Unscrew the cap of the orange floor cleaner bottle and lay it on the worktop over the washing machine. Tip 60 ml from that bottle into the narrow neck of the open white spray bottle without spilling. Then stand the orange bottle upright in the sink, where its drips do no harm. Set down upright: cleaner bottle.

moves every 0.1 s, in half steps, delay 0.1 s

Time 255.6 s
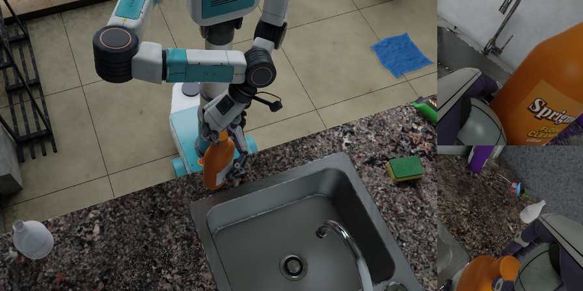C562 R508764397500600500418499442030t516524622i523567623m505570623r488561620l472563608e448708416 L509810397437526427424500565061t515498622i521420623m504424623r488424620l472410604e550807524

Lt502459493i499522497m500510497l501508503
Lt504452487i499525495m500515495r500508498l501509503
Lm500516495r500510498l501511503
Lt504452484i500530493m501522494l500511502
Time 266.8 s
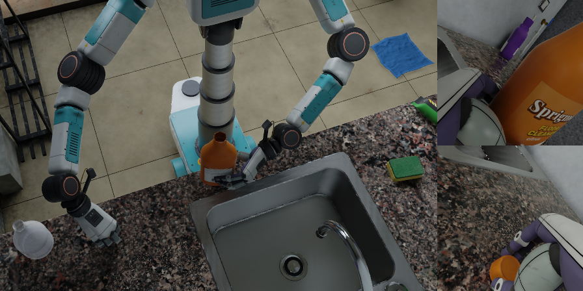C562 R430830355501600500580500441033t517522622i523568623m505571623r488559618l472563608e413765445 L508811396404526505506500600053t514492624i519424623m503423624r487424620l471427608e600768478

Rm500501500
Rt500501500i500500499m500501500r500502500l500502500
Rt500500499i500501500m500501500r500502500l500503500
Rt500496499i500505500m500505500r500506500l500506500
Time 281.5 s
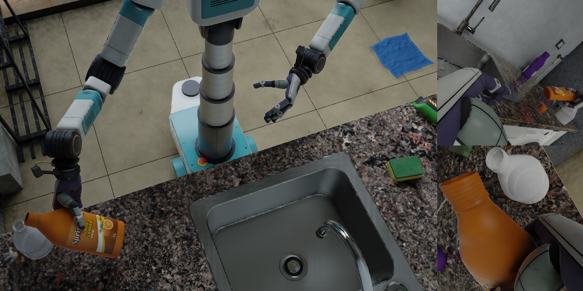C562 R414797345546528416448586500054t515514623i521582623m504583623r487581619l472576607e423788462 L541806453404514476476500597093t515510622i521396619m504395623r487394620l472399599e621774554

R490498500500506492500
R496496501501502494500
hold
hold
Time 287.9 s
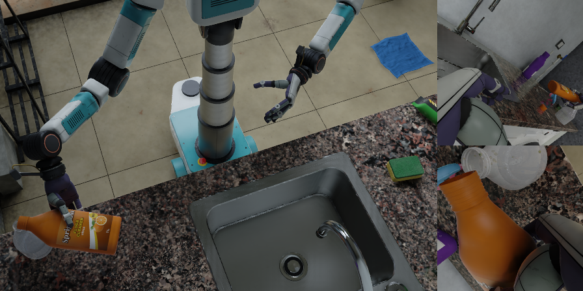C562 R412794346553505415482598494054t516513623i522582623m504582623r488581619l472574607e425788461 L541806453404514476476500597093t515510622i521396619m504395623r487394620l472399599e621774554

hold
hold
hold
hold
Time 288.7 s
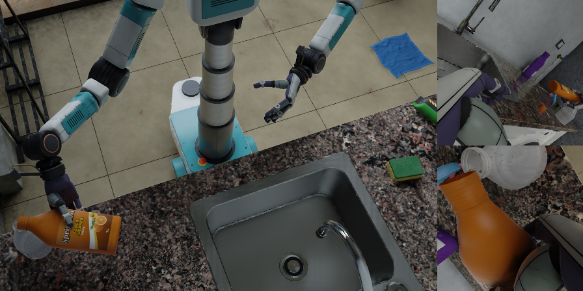C562 R412794346553504415482598494054t516513623i522582623m504582623r488581619l472574607e425788460 L541806453404514476476500597093t515510622i521396619m504395623r487394620l472399599e621774554

R500494502
hold
hold
hold
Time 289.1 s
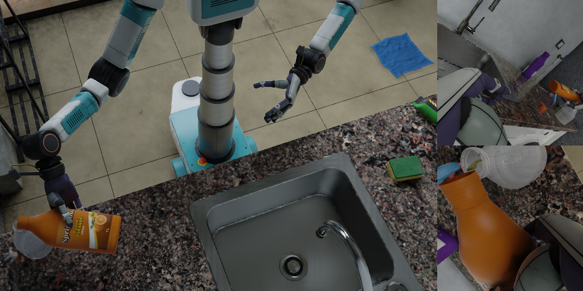C562 R412794346553504415483598494054t516513623i522582623m504582623r488581619l472574607e425788460 L541806453404514476476500597093t515510622i521396619m504395623r487394620l472399599e621774554

hold
R500494502
hold
R500494502499500496500
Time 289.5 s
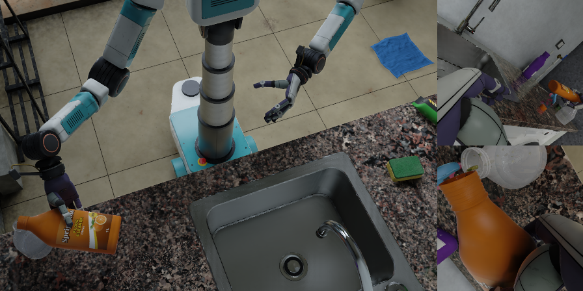C562 R412794346553504415483598494054t516513623i522582623m504582623r488581619l472574607e425788460 L541806453404514476476500597093t515510622i521396619m504395623r487394620l472399599e621774554

R500492502
hold
R500492502499500496500
hold
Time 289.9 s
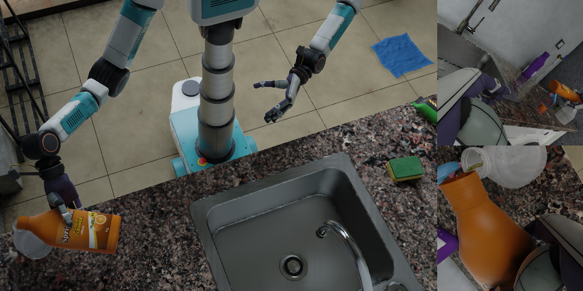C562 R412793346553503415484599494054t516513623i522582623m504582623r488581619l472574607e425788460 L541806453404514476476500597093t515510622i521396619m504395623r487394620l472399599e621774554

hold
hold
hold
hold
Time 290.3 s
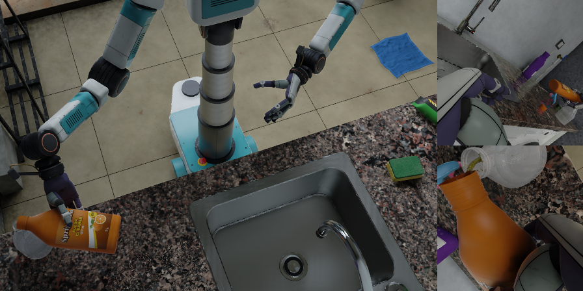C562 R412793346553503415484599494054t516513623i522582623m504582623r488581619l472574607e425788460 L541806453404514476476500597093t515510622i521396619m504395623r487394620l472399599e621774554

R502494502
R502494502499500496500
R500494502
hold
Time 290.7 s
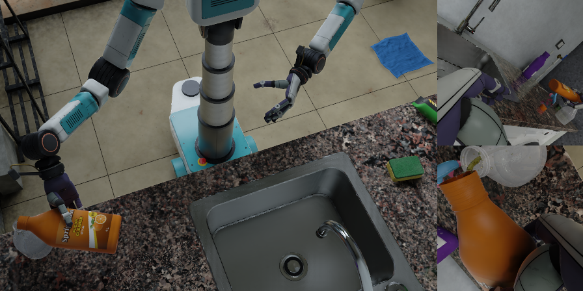C562 R412793346553502415485599494054t516513623i522582623m504582623r488581619l472574607e425788460 L541806453404514476476500597093t515510622i521396619m504395623r487394620l472399599e621774554

R500494502
hold
R500494502
hold
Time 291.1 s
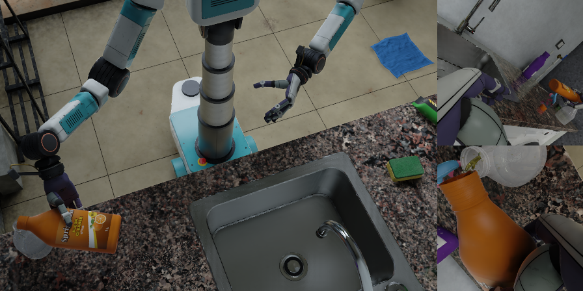C562 R412793346553502415485599494054t516513623i522582623m504582623r488581619l472574607e425788460 L541806453404514476476500597093t515510622i521396619m504395623r487394620l472399599e621774554

hold
hold
hold
hold
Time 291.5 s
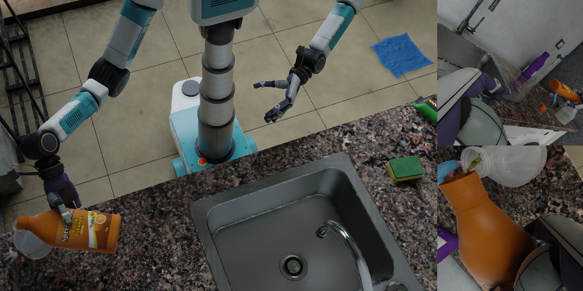C562 R412793346553502415485599494054t516513623i522582623m504582623r488581619l472574607e425788460 L541806453404514476476500597093t515510622i521396619m504395623r487394620l472399599e621774554

hold
hold
hold
hold
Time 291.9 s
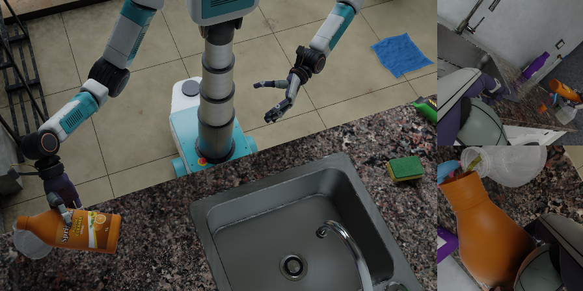C562 R412793346553502415485599494054t516513623i522582623m504582623r488581619l472574607e425788460 L541806453404514476476500597093t515510622i521396619m504395623r487394620l472399599e621774554

hold
hold
hold
hold
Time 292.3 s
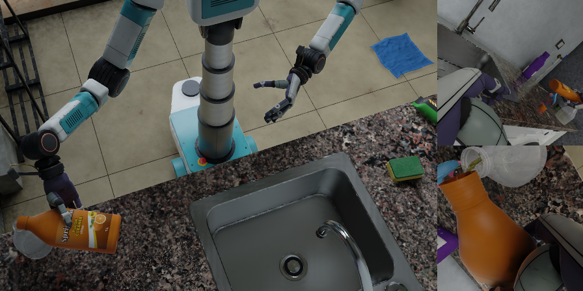C562 R412793346553502415485599494054t516513623i522582623m504582623r488581619l472574607e425788460 L541806453404514476476500597093t515510622i521396619m504395623r487394620l472399599e621774554

hold
hold
hold
hold
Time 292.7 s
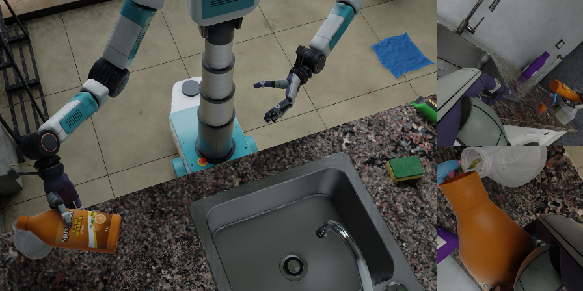C562 R412793346553502415485599494054t516513623i522582623m504582623r488581619l472574607e425788460 L541806453404514476476500597093t515510622i521396619m504395623r487394620l472399599e621774554

R500496502
R500496502500500500500
hold
hold
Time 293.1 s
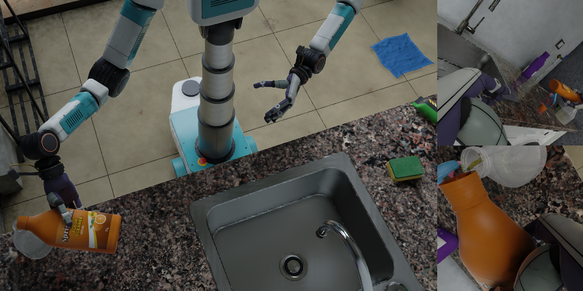C562 R412793346553503415485599494054t516513623i522582623m504582623r488581619l472574607e425788460 L541806453404514476476500597093t515510622i521396619m504395623r487394620l472399599e621774554

hold
hold
hold
R500496502
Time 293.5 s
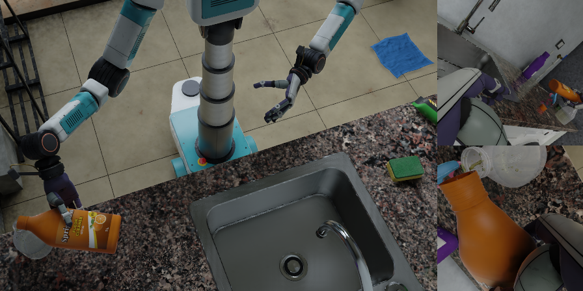C562 R412793346553503415485599494054t516513623i522582623m504582623r488581619l472574607e425788460 L541806453404514476476500597093t515510622i521396619m504395623r487394620l472399599e621774554

hold
hold
R500496502
hold
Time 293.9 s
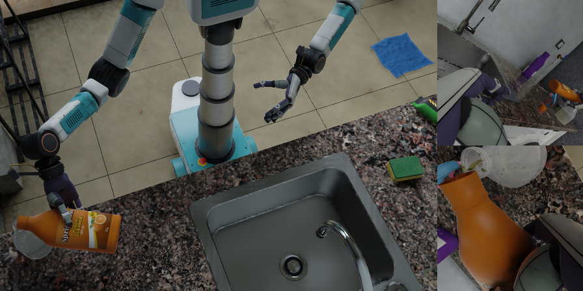C562 R412793346553503415485599494054t516513623i522582623m504582623r488581619l472574607e425788460 L541806453404514476476500597093t515510622i521396619m504395623r487394620l472399599e621774554

R500496502
hold
hold
hold
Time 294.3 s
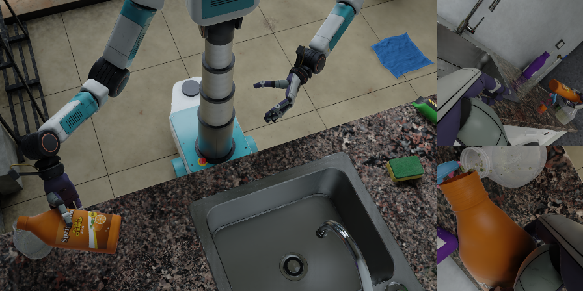C562 R412793346553503415485599494054t516513623i522582623m504582623r488581619l472574607e425788460 L541806453404514476476500597093t515510622i521396619m504395623r487394620l472399599e621774554

hold
R498502502501500506500
R497510503501500514500
R497512503500500516500
